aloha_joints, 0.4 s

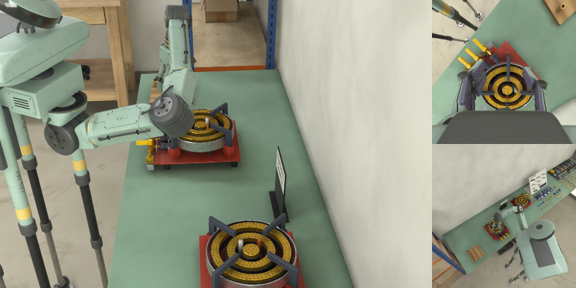R joints 0 107 -58 110 125 -105 -41, 387 339 217, -16 5 -99, 29 96 0, 74. Torso joints 619. Base. Camera 1183 -987 1005, -36 75 -56, 90 43 -1
[0.004, 1.861, -1.015, 1.924, 2.187, -1.828, -0.709, 0.62, 0.619, 0.000, 0.000, 0.000]

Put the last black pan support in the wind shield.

[0.015, 1.912, -0.997, 1.984, 2.191, -1.859, -0.663, 1.00, 0.619, 0.000, 0.000, 0.000]
